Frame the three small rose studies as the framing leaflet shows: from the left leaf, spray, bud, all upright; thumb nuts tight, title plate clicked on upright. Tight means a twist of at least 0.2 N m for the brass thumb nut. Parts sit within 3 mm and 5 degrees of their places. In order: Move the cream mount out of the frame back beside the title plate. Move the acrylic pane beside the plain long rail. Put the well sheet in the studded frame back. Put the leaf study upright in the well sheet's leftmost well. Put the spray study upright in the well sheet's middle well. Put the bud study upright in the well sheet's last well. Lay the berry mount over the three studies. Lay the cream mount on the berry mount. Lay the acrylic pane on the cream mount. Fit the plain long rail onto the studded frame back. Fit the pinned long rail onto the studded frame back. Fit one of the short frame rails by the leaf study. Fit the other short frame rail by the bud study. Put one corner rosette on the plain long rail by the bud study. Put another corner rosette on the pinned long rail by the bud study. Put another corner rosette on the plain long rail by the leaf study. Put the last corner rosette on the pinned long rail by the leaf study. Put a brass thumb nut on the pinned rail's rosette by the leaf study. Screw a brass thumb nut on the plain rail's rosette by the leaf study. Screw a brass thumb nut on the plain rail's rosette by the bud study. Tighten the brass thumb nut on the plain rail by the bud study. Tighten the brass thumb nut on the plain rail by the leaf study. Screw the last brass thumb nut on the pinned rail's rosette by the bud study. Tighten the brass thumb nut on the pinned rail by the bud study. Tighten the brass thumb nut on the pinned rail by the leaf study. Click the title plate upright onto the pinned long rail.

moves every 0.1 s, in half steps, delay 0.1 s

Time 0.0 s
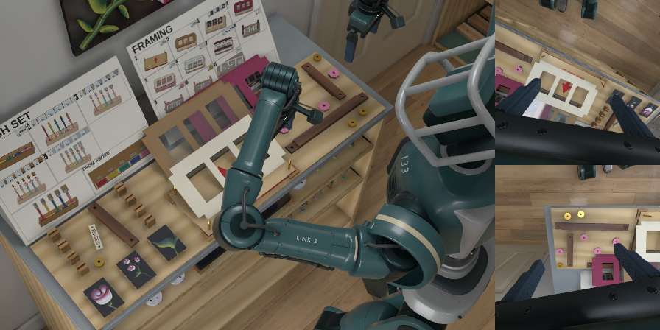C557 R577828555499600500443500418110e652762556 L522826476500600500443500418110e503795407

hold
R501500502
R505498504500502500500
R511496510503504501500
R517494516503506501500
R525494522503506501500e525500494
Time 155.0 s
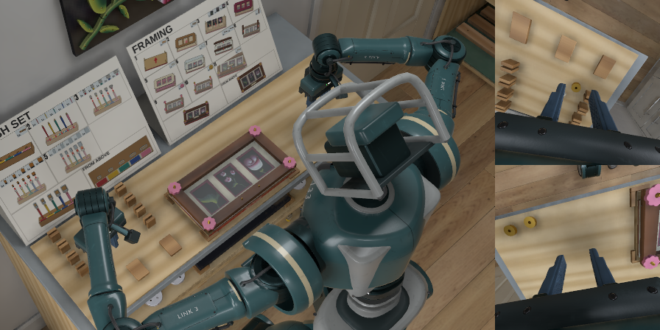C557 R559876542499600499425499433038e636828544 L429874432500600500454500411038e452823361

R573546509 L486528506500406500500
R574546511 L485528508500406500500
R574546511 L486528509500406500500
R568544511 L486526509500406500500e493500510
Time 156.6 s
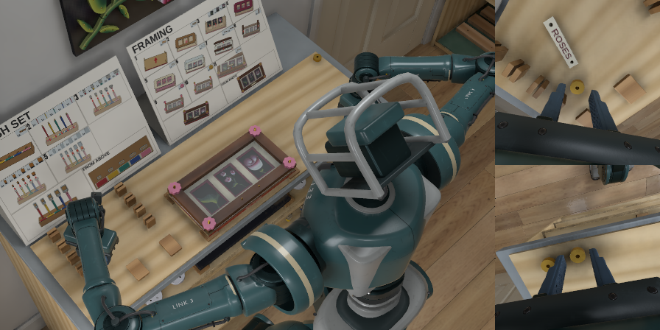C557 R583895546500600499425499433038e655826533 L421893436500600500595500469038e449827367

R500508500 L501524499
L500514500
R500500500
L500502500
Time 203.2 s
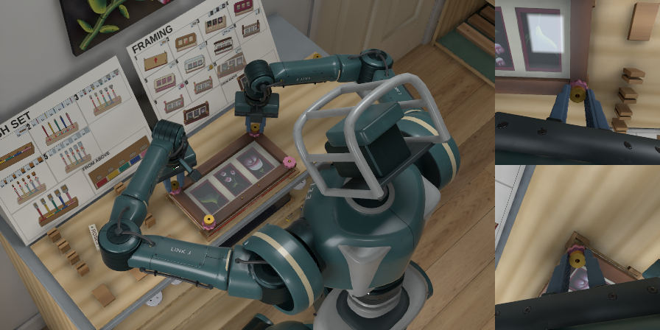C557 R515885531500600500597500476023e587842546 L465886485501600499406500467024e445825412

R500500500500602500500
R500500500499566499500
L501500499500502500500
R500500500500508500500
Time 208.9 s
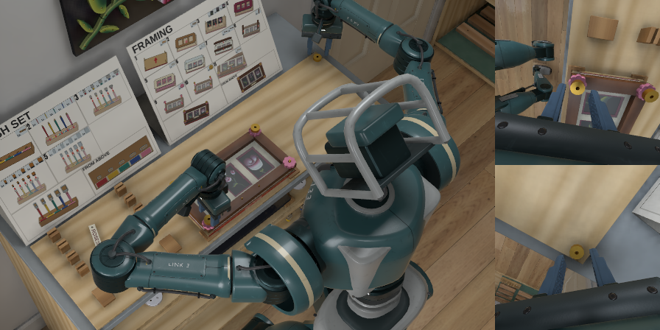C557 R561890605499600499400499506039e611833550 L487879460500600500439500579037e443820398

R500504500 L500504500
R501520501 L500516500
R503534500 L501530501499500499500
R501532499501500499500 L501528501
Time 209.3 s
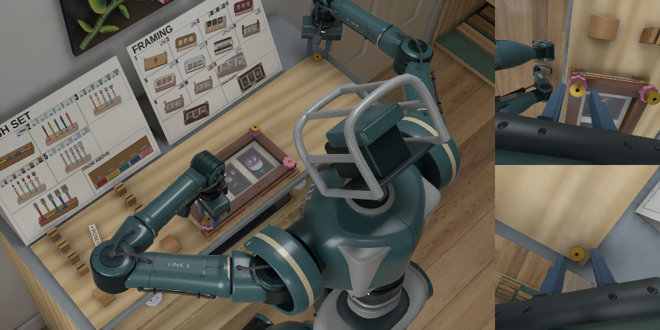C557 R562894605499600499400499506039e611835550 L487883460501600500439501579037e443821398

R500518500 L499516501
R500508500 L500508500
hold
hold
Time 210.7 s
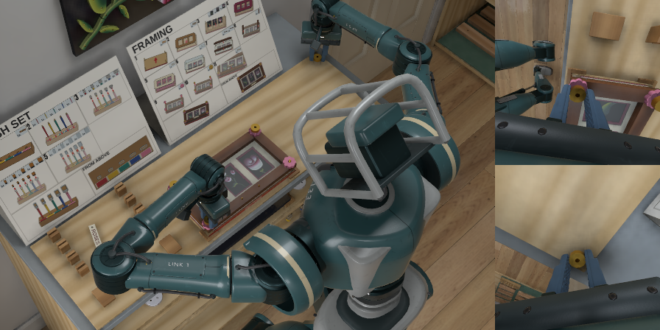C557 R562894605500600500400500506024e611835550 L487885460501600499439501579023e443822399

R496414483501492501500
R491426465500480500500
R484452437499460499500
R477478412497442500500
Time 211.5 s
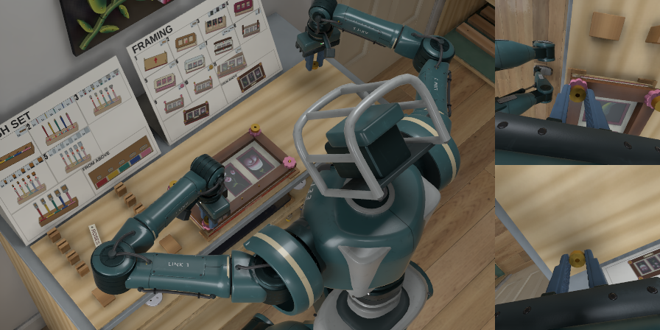C557 R555878576499600501417500444024e624830548 L487885460501600499439501579023e443822399

R474504395497432500500
R474502395497432500500e497498500
R475502396499434499500e489494503
R474502398499434499500e479500505
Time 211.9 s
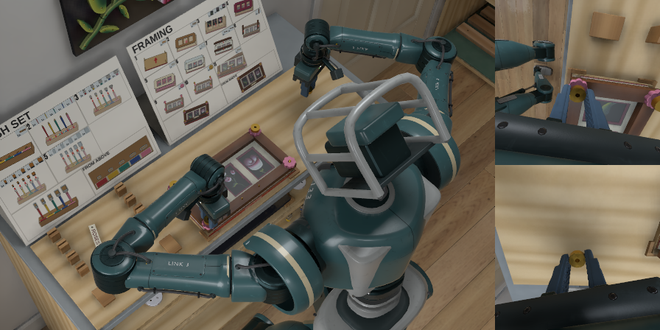C557 R549878554499600500454500411024e624830548 L487885460501600499439501579023e443822399

R474502398500434500500
R474500398500434500500
R475502396499434499500
R474502398497434500500
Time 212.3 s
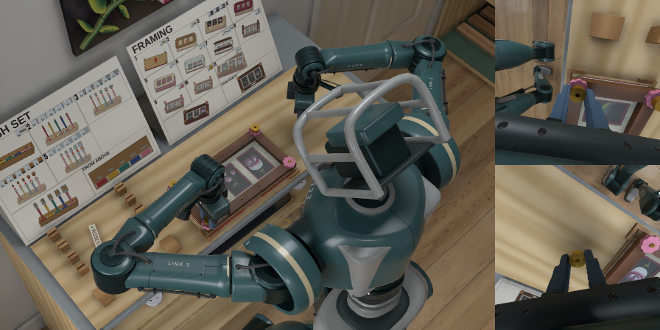C557 R544879531500600501502501400024e616831550 L487885460501600499439501579023e443822399

R474504398499436501500
R476506402500442500500
R480512415500464500500
R484516431
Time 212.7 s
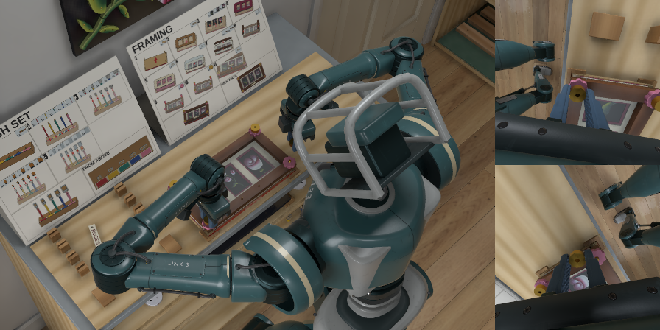C557 R539880511499600501540501409024e602834550 L487885460501600499439501579023e443822399

R491512462
hold
R500500500
hold
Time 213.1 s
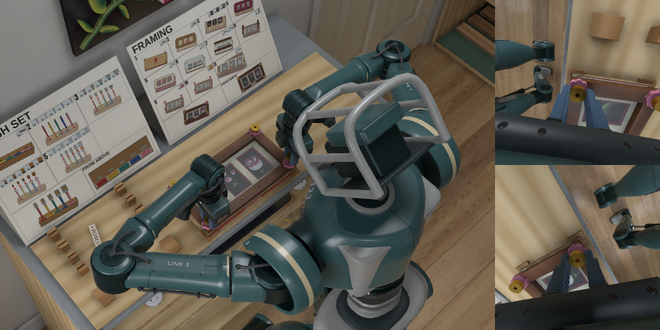C557 R537882506499600500541500409024e598835549 L487885460501600499439501579023e443822399

hold
R497506500499500499500
R496510499
R497512497500500497500
R499512499
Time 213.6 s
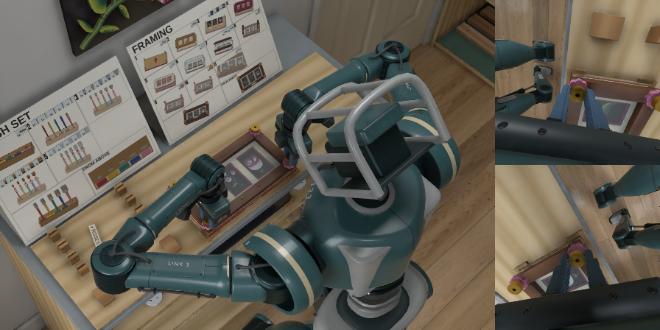C557 R537883506500600499541499409024e597836549 L487885460501600499439501579023e443822399

R500508500
hold
hold
hold
L500500500500548500500
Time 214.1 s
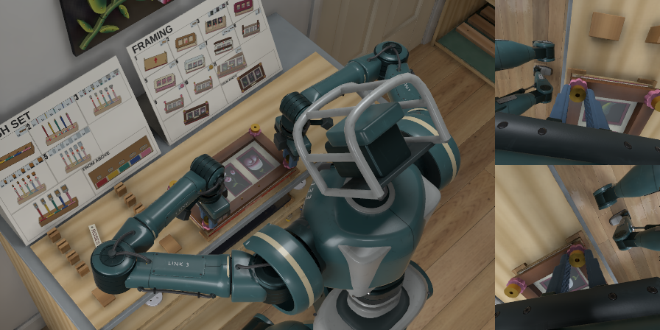C557 R537884506501600500541499409023e597836549 L487885460501600499439501579023e443822399

R500502500499508501500 L500500500500594500500
R499502499499546501500 L500500500500610500500e502494504
R499502499500588500500 L499500501500612500500
R499502499500608500500 L499500501501614499500
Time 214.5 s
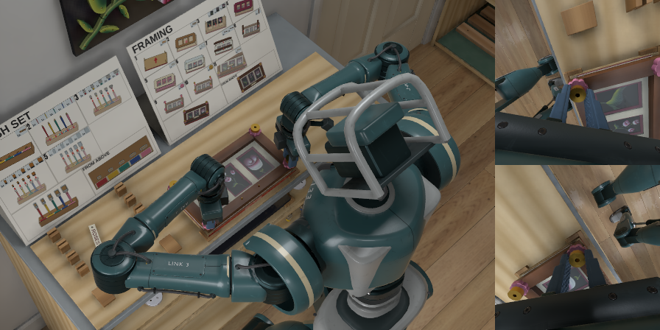C557 R537884506501600499519499402023e597837549 L487885460501600499499501600023e443822399

R499502499500612500500 L499500501501612499500
R499502499499614499500e503504500 L500500503501612499500e501494501
R499502499500614500500 L500500503501612499500
R499502499500614500500 L500500503501614499500
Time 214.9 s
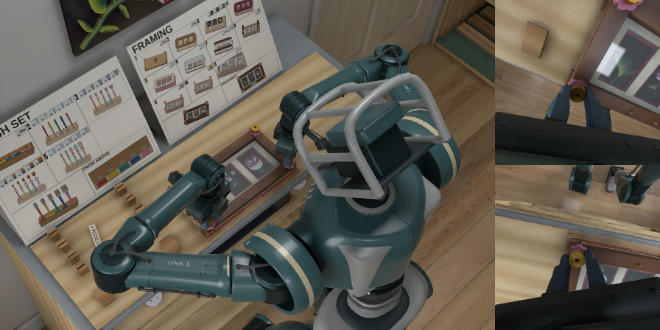C557 R537884506501600499441500419023e597838549 L487885459501600499573500568023e443821399

R499502499499614501500 L500500503501614499500
R497502497499614501500 L502500504503612497500e500496497
R497502497499612501500 L502500504503612497500
R497502497499612501500 L502500504500614497500
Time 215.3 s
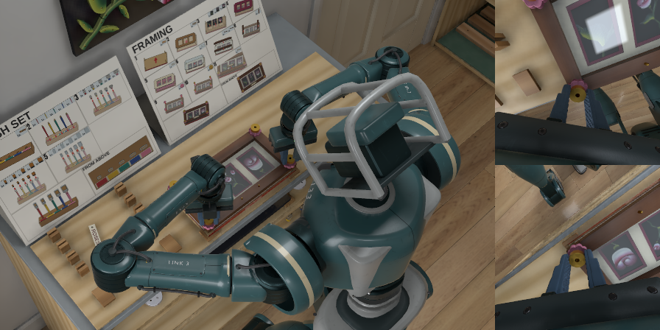C557 R537884506500600498401500489023e598841548 L487885459500600499600500491023e443821399

R497502497500614500500 L502500504500614497500e500496503
R497502497500614500500 L503500503501612496500
R496502499499614501500 L503500503501612496500
R496502499499614501500 L503500503501614496500
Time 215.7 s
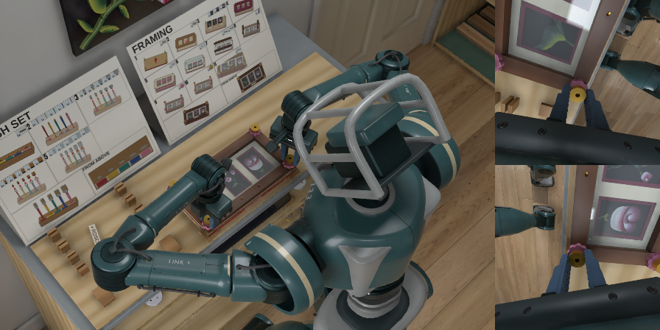C557 R537884506500600498425501566023e599843548 L487885459500600499560499420023e443820399

R496502499499614501500e500506497 L503500503500614497500e500494503
R496502499500612500500e497486503 L503500503500612497500
R496502499500614500500 L504500501500612497500
R496502499499614501500e500500500 L504500501500614497500
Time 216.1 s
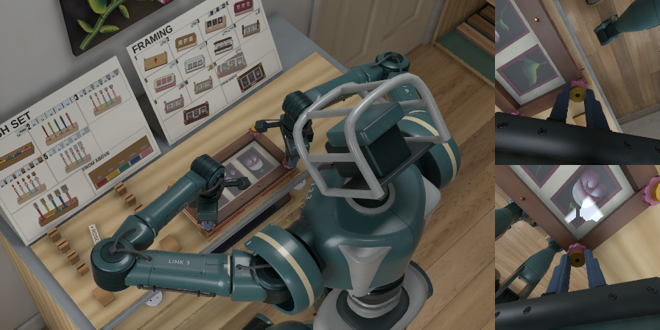C557 R537884506500600499498501600023e599843548 L487885460500600499481499402023e443819399

R496502499500614503500 L504500501500614497500
R494502500500614500500e496504499 L504500501500614497500
R494502500500614500500e499490504 L503500500500614497500
R496502502501614501500 L503500500500612497500
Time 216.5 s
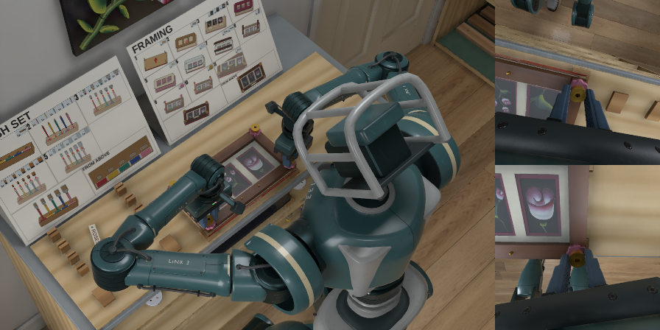C557 R537884506500600499573501569023e598842548 L487885460500600499414500448023e443820399

R497502500501614501500 L503500500500612497500e500494500
R497502500500614500500 L503500500500614497500
R497502500500614500500e497508497 L503500500500606497500
R497502500500614500500 L501500499500566497500
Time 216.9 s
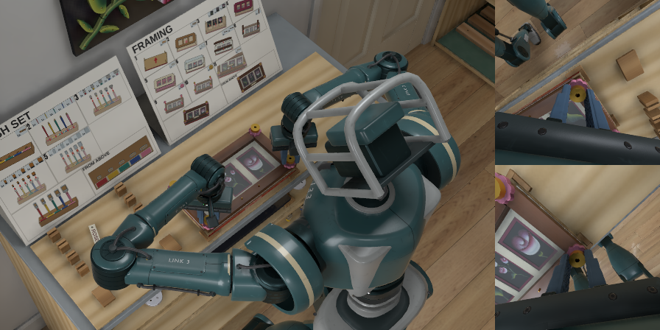C557 R537884506500600500600500492023e598844547 L487885460500600499404500529023e444819399

R497502500500606500500 L500500500499524499500
R497502500500568500500
hold
hold
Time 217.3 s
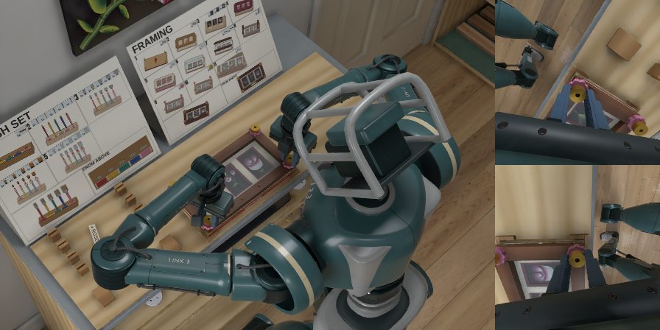C557 R537884506500600500578500437023e597846547 L487885460500600499412501547023e444819399

hold
R497502500500500500510 L500500500501500499510
R497502500500500500508 L500500500501500499508
hold
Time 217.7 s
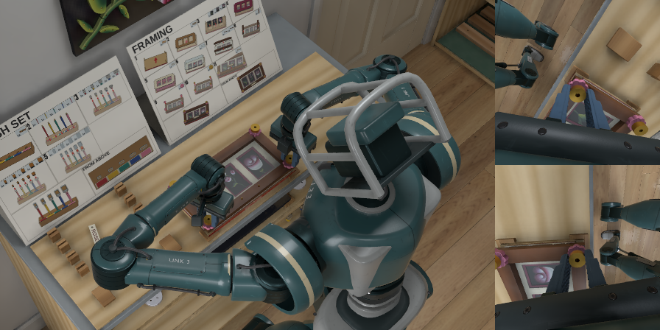C557 R537885506500600500578500437032e597846547 L487885460501600500412501547032e443819399

hold
R500500500500476500500 L500500500497476500500
R500500500500432500500 L500500500497430500500
R501498501500400500500 L500500500500398500500e501498501
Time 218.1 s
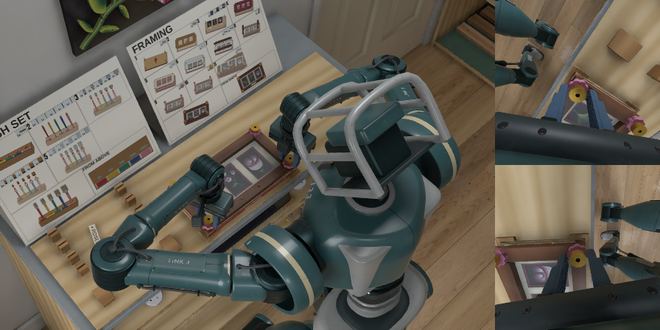C557 R537885506500600500585500448031e597845547 L487885460501600499406501534031e443819399

R501498501500390500500 L501502499500388500500
R501500499500388500500 L501500499499388501500
R500500500500388503500 L500500500499388501500
R500500500500388503500 L500500500500388500500e500500497
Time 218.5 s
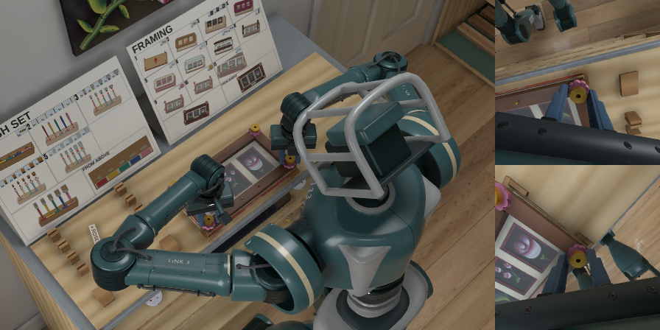C557 R537885506500600500597500526031e598842548 L487885460501600499411500455031e443820399

R501500501500388500500 L500500500500386500500
R500500500500386500500 L500500500499386501500
R499500501500388500500 L500500500499388501500
R500500500500388500500 L500500500500388500500e500498497
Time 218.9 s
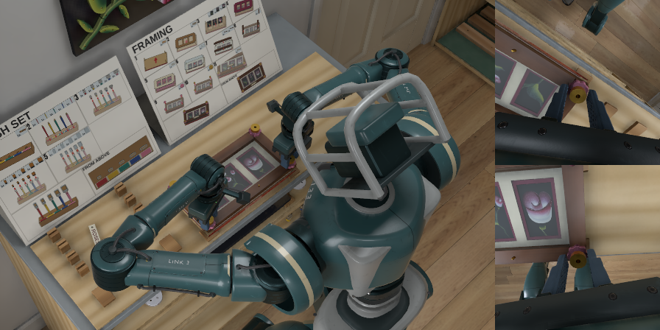C557 R537885506499600499545502589031e598840548 L487885460501600499474499403031e443820399

R500500500500388500500e502484504 L500500500500388500500
R500500500500388503500 L500500500500388500500
R500500500499388501500 L500500500499386501500
R500500500500388500500 L500500500499386501500
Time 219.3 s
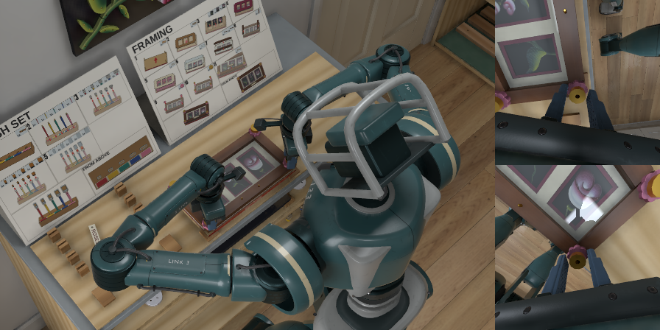C557 R537885506499600498465501594031e599838549 L487885460501600499554499416031e443820399

R500500500500388500500 L500500500500388500500
R500500500500388500500 L500500500500388500500e500498497
R500500500500388500500 L500500500499388501500
R499500501499386501500 L500500500499386501500
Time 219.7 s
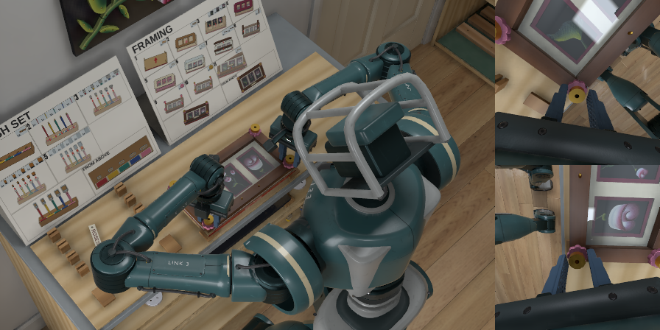C557 R537885506500600498407501537031e598836549 L487885460501600499599498484031e443821399

R499500501499386501500 L500500500499386501500
R500500500500388500500 L500500500499388501500
R501500499500388500500e496486502 L500500500500388500500e500498500
R500500500500388500500 L500500500500388500500
